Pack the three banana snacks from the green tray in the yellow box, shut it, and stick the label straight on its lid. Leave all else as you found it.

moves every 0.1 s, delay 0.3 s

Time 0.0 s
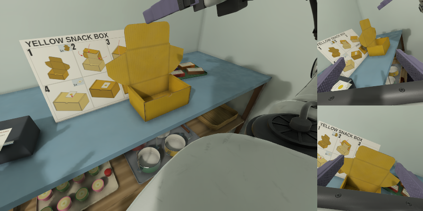C537 R509503353445529579577480561128e602528323 L417539267553507584583515447128e410582159 E445538

hold
R500498500 L500498500
R500494500e500494500 L500494500e500494500
R500489500e500489500 L500489500e501488500
R500483500e501483499 L500484500e501483499
R500479500e500479500 L500479500e500480500
R500475500e498476502 L500475500e498477501
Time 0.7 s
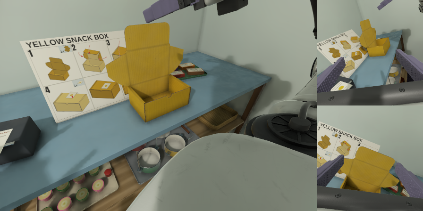C537 R509503354445529579577480561128e602528323 L417539267553507584583515447128e410582159 E445538

R500474500e497475503 L500474500e497476501
R499477500e498477501 L500477500e499478500
R500479500e500479500 L500479500e500480500
R500481500e501481500 L500481500e501481500
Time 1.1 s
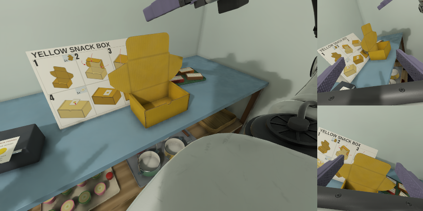C537 R509502354445529579577480561128e601527324 L417538267553507584583515446128e409581159 E445538

R500481500e500480500 L500481500e501480500
R500479500e500479500 L500480500e501479500
R500477499e500477500 L500477500e500478500
R500477499e500478500 L500477500e499478500
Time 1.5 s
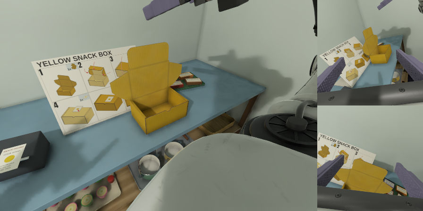C537 R509502354445529579577480561128e601527324 L417538267553507584583515446128e410581159 E445538

R500481500e500480500 L500480500e500480500
R500480501e500480500 L500480500e500480500
R500479500e500480500 L500480500e500480500
R500480500e500480500 L500480500e500480500
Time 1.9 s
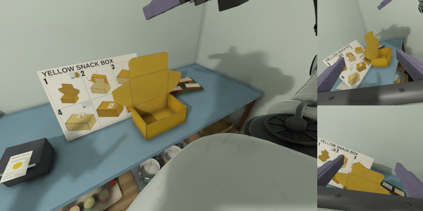C537 R509502353445529579577480561128e601527324 L417538267553507584583515447128e409581159 E445538

R500481500e500481500 L500481500e501480499
R500479500e500479500 L500479500e500479500
R500480500e500479500 L500480500e500480500
R500484500e502482498 L500484500e502482499
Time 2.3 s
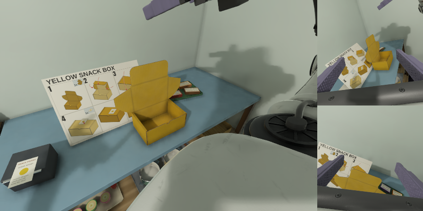C537 R509502354445529579577480561128e601527324 L417538267553507584583515447128e409581159 E445538

R500489500e503487497 L500490500e503486498
L500495500
L500498500
hold
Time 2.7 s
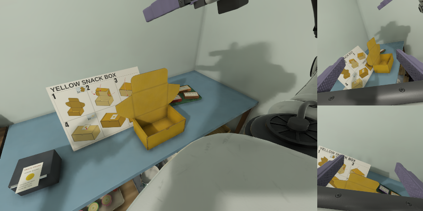C537 R509503354445529579577480561128e602528323 L417539267553507584583515447128e410582159 E445538

hold
hold
B500500501
B500500506
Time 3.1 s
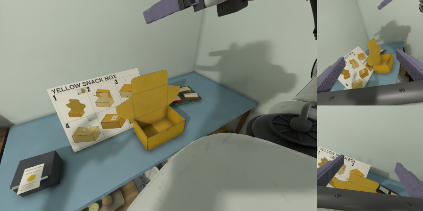C537 R509503353445529579577480561128e602528323 L417539267553507584583515447128e410582159 E445538

B500500515
B500500524
R499499500 L499500499 B500500532
B500500540
R499500500 B500500548
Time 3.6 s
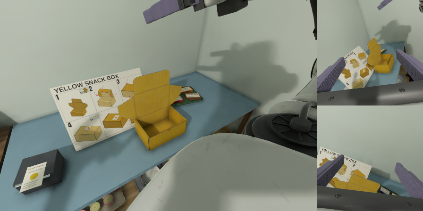C537 R509503354445529579577480561128e600528324 L417539267553507584583515447128e411582158 E445538

B500500555
R499500499 B500500561
L500500499 B500500566
B500500571
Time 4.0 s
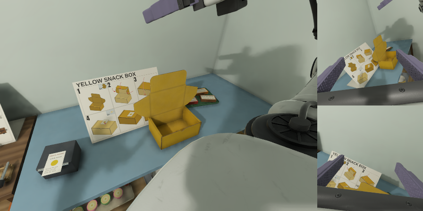C537 R508503354445529579577480561128e599528325 L417539266553507585583515447128e411582156 E445538

B500500575
B500500578
B500500580
B500500581
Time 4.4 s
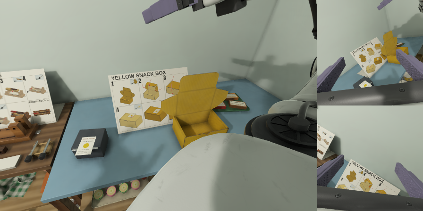C537 R508503353445529579577480561128e598528326 L417539266553507585583515447128e412582155 E445538

B500500581
B500500581
B500500579
B500500576
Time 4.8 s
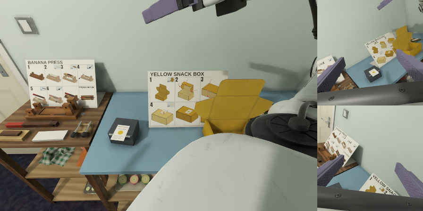C537 R508503353445529579577480561128e598528326 L417539266553507585583515447128e412582155 E445538

B500500572
B500500568
B500500562
B500500556
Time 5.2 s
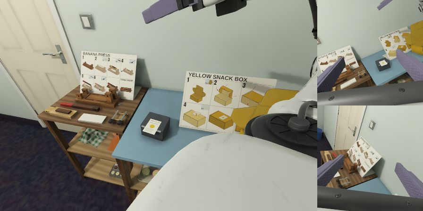C537 R508503353445529579577480561128e599528326 L417539266553507585583515447128e412582156 E445538

B500500550
B500500543
L501500501 B500500534
R501500500 B500500526
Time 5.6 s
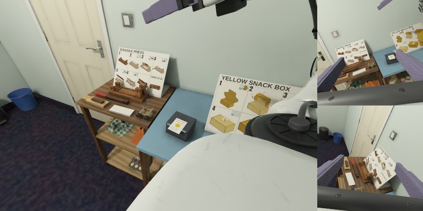C537 R508503353445529579577480561128e599528325 L417539266553507585583515447128e411582157 E445538

B500500518
R501499500 L500500501 B500500509
B497500505
B487500509
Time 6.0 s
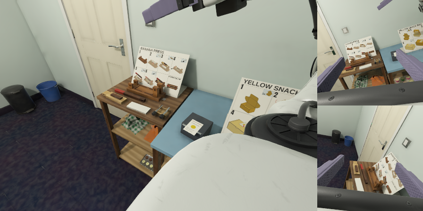C537 R508503353445529579577480561128e601528324 L417539266553507585583515447128e411582158 E445538

L501499499 B474499519
B462499528
R502499498 B452499536
B445498542
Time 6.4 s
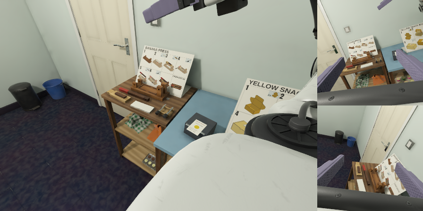C537 R509504353446530578577480561128e603528323 L417539267553507584583515446128e413582156 E445538

L500500499 B440497546
B437497547
B437498547
B441498545
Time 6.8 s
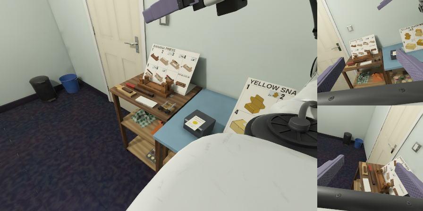C537 R508503353445529579577479561128e603528323 L417539267553507584583515446128e414582155 E445538

B447498540
B455498534
B466499526
B478499517
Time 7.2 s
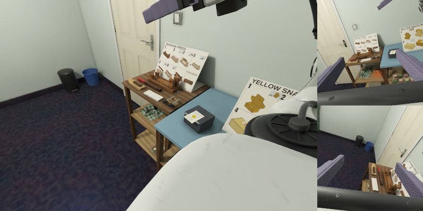C537 R508503353445529579577479561128e602528324 L417539266553507585583515447128e413582156 E445537

R499501502 L499501502 B490500508
R499501502 B494500497
B488500484
B477501472
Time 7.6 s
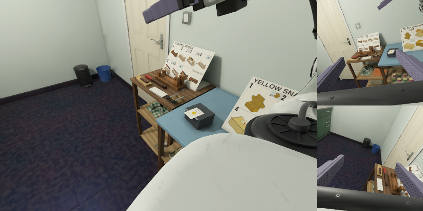C537 R508503353445529579577480561128e601528324 L417539266553507585583515447128e410582159 E445537

R505499498 L503498499 B465501460
B456502449
B449503440
L501499500 B444503433
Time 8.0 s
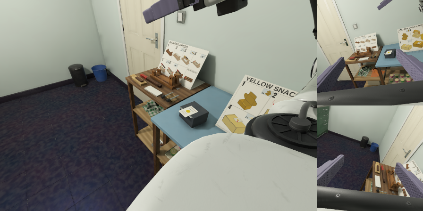C537 R509503354446529579577480561128e606528320 L417539267553507584583515446128e411582159 E445538

R501499499 B439504428
L501500500 B437504425
B437505425
L499500499500500500500 B438504427
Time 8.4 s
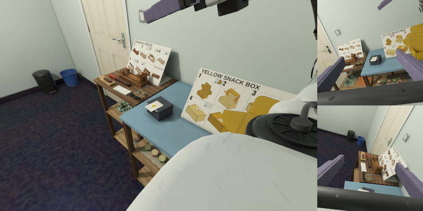C537 R509503353445529579577480561128e608529318 L417539267553507584583515446128e411582160 E445538

B442504430
R500500500 L500500500 B447503436
B453503444
B461502454
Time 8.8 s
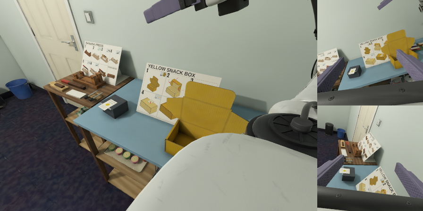C537 R509503353445529578577480561128e607529319 L417539267553507584583515446128e411582160 E445538

R498500500 L498500499 B471501464
B481500476
B492500489
R497501501 L498501500
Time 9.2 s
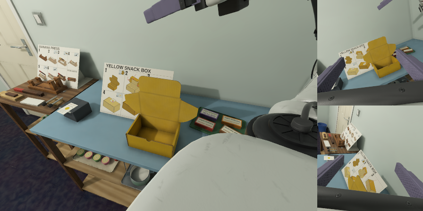C537 R509503353445529578577480561128e604529322 L417539267553507584583515446128e410582160 E445538

hold
hold
hold
hold
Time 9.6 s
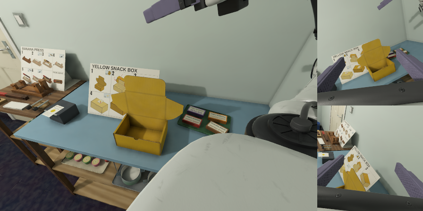C537 R509503353445529578577480561128e601528323 L417539267553507584583515446128e410582159 E445538

hold
R505511507495499496460
R513524515490498493460
R519537520485497490460
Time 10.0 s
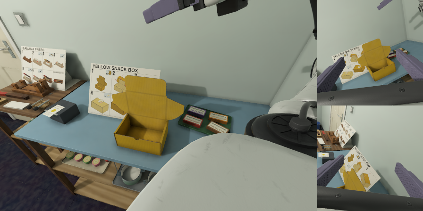C537 R509503353445529579577480561128e602528323 L417539267553507584583515446128e410582159 E445538

R523547521483496488500
R523553519484495489460
R522554517486495491480
R521555515488494494500
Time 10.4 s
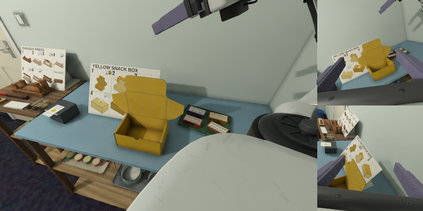C537 R514516360447548570572482567100e607533316 L417539267553507584583515446128e410582159 E445538

R520555515490494496500
R520554515492494497500
R520553516494494498500e506517480
R520552517496494499500e504517483
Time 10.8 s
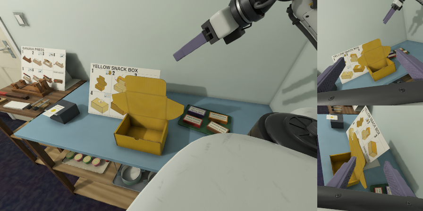C537 R524539368448567553563489577070e614540303 L417539267553507584583515446128e410582159 E445538

R520551518497495500500e501515488
R520551519497496501500
R520550520498496501500
R521550520498497500500e498512500
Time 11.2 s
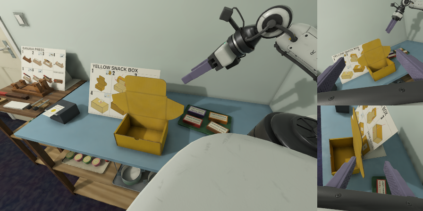C537 R532563375444572542555494583070e616547295 L417539267553507584583515446128e410582159 E445538

R522550521498498500500e497514503
R521550521e496513505
R520550521499499500500e495512508
R519550520499499499500e494512511
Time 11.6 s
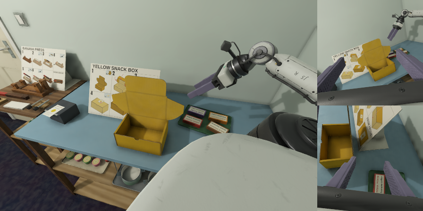C537 R541585384441572536551499586070e615553294 L417539267553507584583515446128e410582159 E445538

R517549519e493512512
R511540514500501499500e494510510
R505528509500501499500e495508507
R501515504
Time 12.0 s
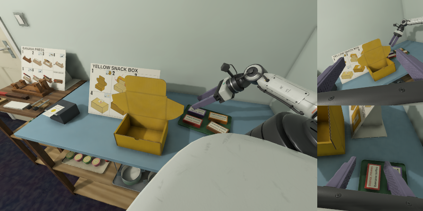C537 R550607393440572533549500587070e612558299 L417539267553507584583515446128e410582159 E445538

hold
hold
hold
hold
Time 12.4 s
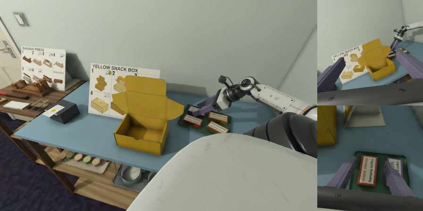C537 R552618396440573534549500587070e611561301 L417539267553507584583515446128e410582159 E445538

hold
R496512502
R493524503
R491529505
R493530504e493512507
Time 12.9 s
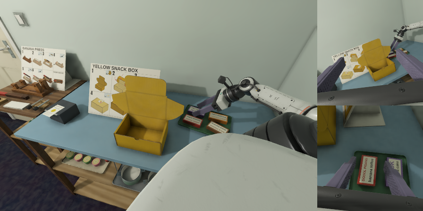C537 R552618396441573534550500587070e610561302 L417539267553507584583515446128e410582159 E445538

R495526503e493512505
R497521502e494509504
R498512501
hold
